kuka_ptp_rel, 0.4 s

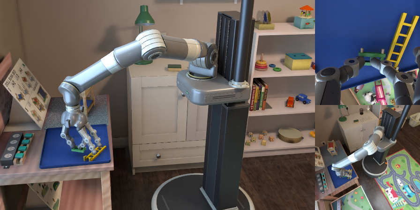R joints -38 68 -50 84 40 66 164, 685 72 59, 0 0 -100, -87 50 0, 10, tips 0 -18 176, 30 100 174, 0 16 178, -30 101 174. Torso joints 772. Base. Camera 736 1561 933, -25 -87 -42, -96 28 1

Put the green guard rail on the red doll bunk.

PTP_REL {A1 2.07, A2 -10.14, A3 -0.22, A4 13.12, A5 6.87, A6 -2.07, A7 -14.15}
GRIP(0.0)
SET_index({index_x 0.0, index_y -2.7, index_z 1.2})
SET_ring({ring_x 0.0, ring_y -1.0, ring_z 0.1})
